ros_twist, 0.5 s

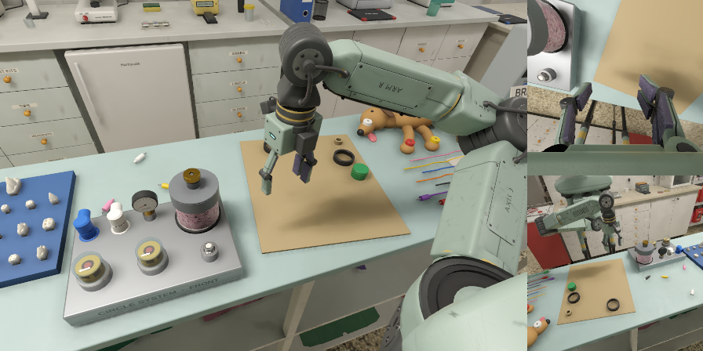R 566 78 158, 0 1 -100, 30 -95 -1, 75. Base. Camera 192 255 558, 68 -24 -69, -28 -96 5

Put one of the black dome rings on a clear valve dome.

twist: {linear: {x: 0.107, y: -0.212, z: -0.049}, angular: {x: 0.01, y: 0.00, z: 0.57}}
gripper: {position: 0.075}
cmd_vel: {linear: {x: 0.000, y: 0.000}, angular: {z: 0.000}}
